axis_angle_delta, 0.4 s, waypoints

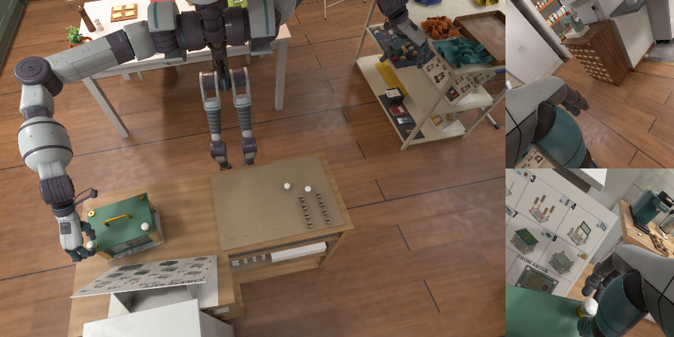R 792 -538 185, -2 -2 -100, 100 -9 -2, 33, tips 21 31 153, 34 84 155, 9 85 154. L 267 739 409, 0 1 -100, -38 -92 -1, 119, tips 22 14 152, 30 -130 154, 6 -130 154. Base. Camera 1173 57 1210, -52 3 -86, 12 99 -4

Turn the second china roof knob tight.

right position: 0.1 -0.1 0.0; rotation: 0.04 -0.01 1.00 27.1; thumb: 0.0 0.0 0.0; index: 0.0 0.0 0.0; middle: 0.0 0.0 0.0
left position: 0.0 0.0 0.1; rotation: 0.93 0.30 0.22 0.1
